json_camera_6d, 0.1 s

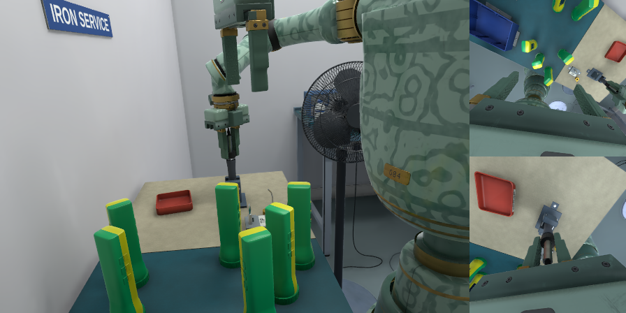R -12 -11 860, 7 95 30, 77 -25 59, 26. L 14 -112 473, 8 95 31, -29 -28 92, 110. Base. Camera 400, -7 -95 -31
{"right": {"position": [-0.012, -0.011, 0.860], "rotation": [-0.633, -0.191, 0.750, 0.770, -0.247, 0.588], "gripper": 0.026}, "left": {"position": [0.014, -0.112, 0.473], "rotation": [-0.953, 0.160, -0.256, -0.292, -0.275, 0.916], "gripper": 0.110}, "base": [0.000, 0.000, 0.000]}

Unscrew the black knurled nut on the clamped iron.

{"right": {"position": [-0.012, -0.011, 0.860], "rotation": [-0.919, -0.060, 0.390, 0.389, -0.306, 0.869], "gripper": 0.000}, "left": {"position": [0.014, -0.112, 0.473], "rotation": [-0.953, 0.159, -0.256, -0.292, -0.276, 0.916], "gripper": 0.110}, "base": [0.000, 0.000, 0.000]}
